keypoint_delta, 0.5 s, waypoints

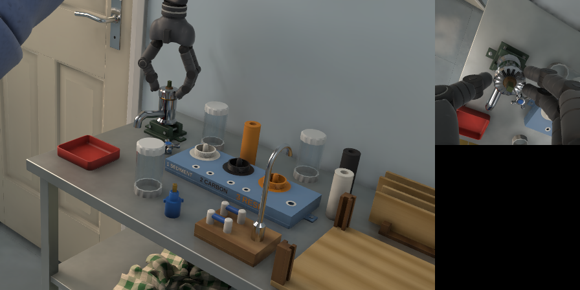R -70 482 1370, 0 100 1, 97 0 -24, 46, tips 0 -35 176, 15 33 178, -15 35 178. Camera 1425, 5 42 91, 99 -11 0

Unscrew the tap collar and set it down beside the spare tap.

R502500501548501554452501442t500496501i500504500m500503500
